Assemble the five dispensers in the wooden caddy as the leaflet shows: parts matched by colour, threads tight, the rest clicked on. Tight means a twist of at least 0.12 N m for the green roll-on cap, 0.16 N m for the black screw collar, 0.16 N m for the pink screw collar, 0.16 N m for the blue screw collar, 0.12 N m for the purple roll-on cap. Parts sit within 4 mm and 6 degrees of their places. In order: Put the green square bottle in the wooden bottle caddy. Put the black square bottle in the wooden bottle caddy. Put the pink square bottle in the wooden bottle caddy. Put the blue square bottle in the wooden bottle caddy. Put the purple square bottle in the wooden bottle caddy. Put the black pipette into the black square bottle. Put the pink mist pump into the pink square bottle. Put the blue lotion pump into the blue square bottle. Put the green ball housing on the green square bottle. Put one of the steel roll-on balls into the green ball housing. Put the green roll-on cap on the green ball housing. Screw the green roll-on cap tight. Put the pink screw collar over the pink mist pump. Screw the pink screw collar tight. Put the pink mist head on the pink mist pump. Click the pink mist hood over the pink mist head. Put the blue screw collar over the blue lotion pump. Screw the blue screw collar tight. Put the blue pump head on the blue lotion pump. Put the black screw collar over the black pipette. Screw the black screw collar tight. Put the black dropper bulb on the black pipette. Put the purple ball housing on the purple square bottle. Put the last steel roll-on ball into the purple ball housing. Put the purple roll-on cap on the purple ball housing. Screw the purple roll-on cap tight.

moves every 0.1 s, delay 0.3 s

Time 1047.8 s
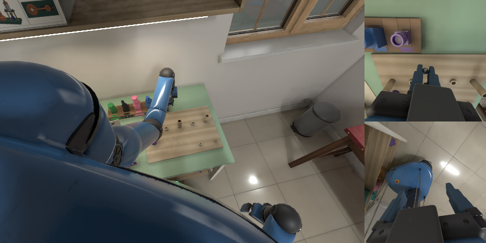C560 R578694246500600500582500443094e529643183 L481697400501600499600499503015e469637321 E530559

L487500509501501501500
L494502505
L498502501500500500500
hold
hold
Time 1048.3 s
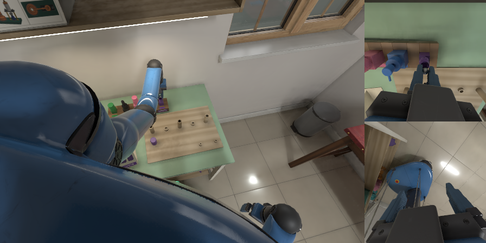C560 R578694246500600500582500442094e529643183 L467695411500600500600500503015e464629332 E530559

L500502500
L500505500
L500506500
L501505500
L501503500
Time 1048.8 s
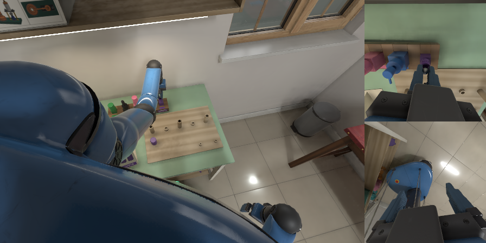C560 R578694246500600500582500443094e529643183 L466696411500600500600500503015e464629332 E530559

L500502500500500500515
L500501500500500500511
L500500500
hold
hold
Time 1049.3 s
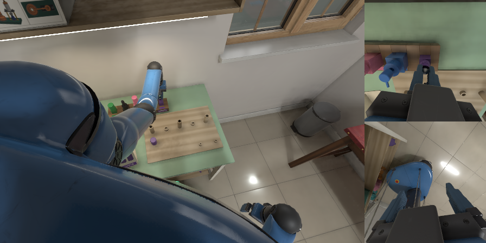C560 R578694246500600500582500443094e529643183 L467699411500600500600500503015e464629333 E530559

hold
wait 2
L499496491500499500500
L497493480500498500522
L496496466500497500500
L495500453500495500500
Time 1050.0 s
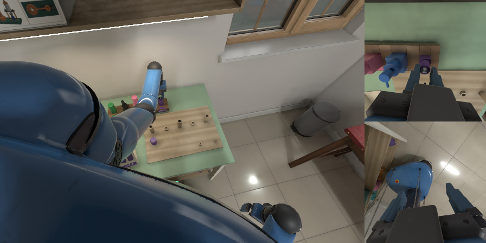C560 R578694246500600500582500443094e529643183 L467699411500600500600500503026e464629333 E530559

L494503447500493500500
L494504445500493500500
L494504444499493500500
L494504445499492500500
L494504445500492500500
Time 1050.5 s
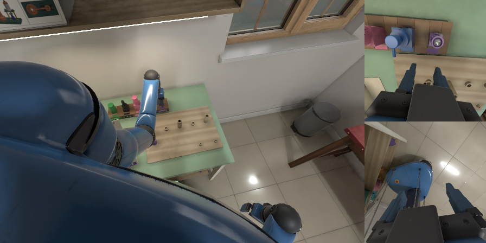C560 R578694246500600500582500442094e529643183 L464697392500600500599500511048e462643312 E530559

L494504445500492500500
L495505446499493500500
L495506450499494501500
L496510462499495501500
L497513474499497500500
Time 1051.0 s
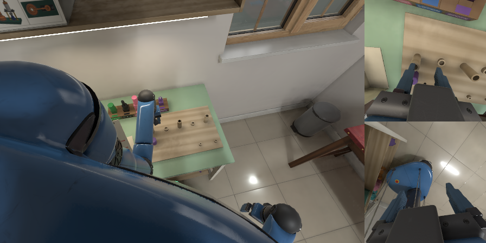C560 R578694246500600500582500442094e529643183 L461699361500600501597500525048e461652282 E530559

L498512486
L499508495500499500500
hold
hold
hold
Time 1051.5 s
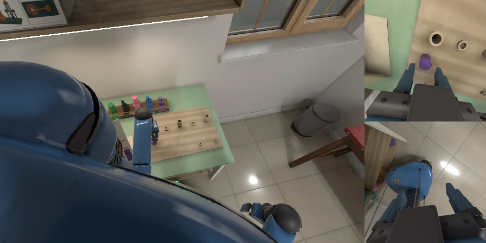C560 R578694246500600500582500443094e529643183 L459704343500600500595500532048e462653264 E530559

L501507500
L501514500
L500519499
L500521499
L500517500
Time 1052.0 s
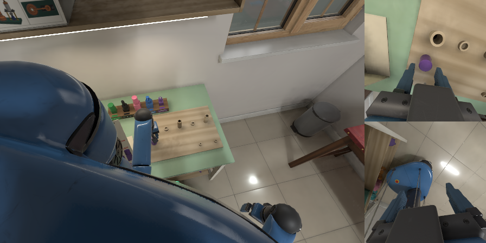C560 R578694246500600500582500442094e529643183 L459706343500600500594500533048e462653263 E530559

L500511500
L500507500
L500504500
hold
L500500500
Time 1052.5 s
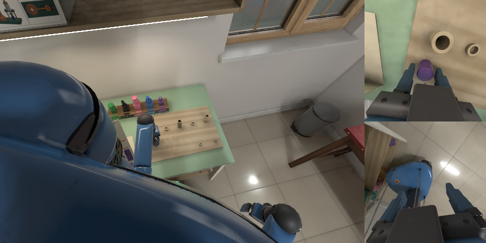C560 R578694246500600500582500442094e529643183 L459716343500600500594500533048e462653263 E530559

L500500500500500500482
hold
hold
hold
hold
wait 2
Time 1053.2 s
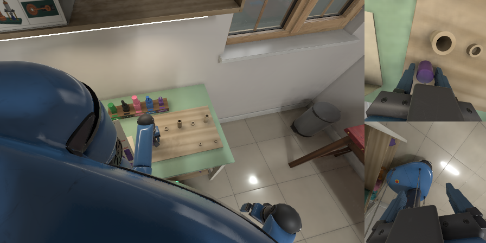C560 R578694246500600500582500442094e529643183 L459717343500600500594500533041e462653263 E530559

hold
L502491502500497500492
L505482506500492500500
L511478517500482500500
L516478529500473500500
L517481534500469500500
L514485536500468500500
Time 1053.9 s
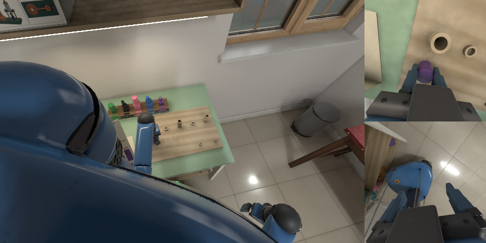C560 R578694246500600500582500443094e529643183 L460713344500600500592500538035e462653264 E530559

L509487535500468499500
L505487534500467499500
L503487533500467500500
L501488532500467500500
L500488532500467500500
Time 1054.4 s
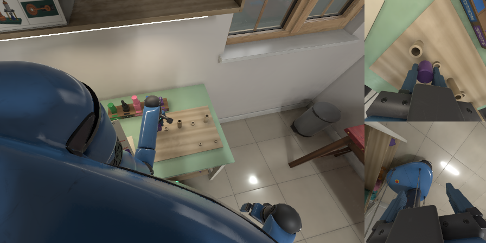C560 R578694246500600500582500443094e529643183 L468704361500600500557500582035e462652282 E530559

L498488532501467501500
L497488532501467501500
L497488533500467500500
L496487534500467500500
L496487535501467500500
